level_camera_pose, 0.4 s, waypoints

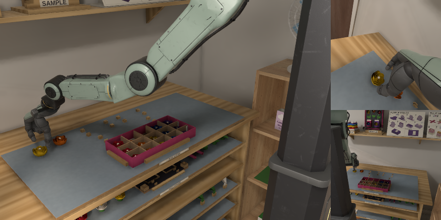R -475 588 1032, 0 100 0, -85 0 52, 40, tips 19 15 149, 19 97 150, 8 52 89, -13 49 80. Base. Camera 1506, 0 41 91, 100 0 0
R381647508500600500415500552040t500500500i500500500m500500500r500500500 B500500500

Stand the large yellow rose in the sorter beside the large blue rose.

R380654506500600500415500552040
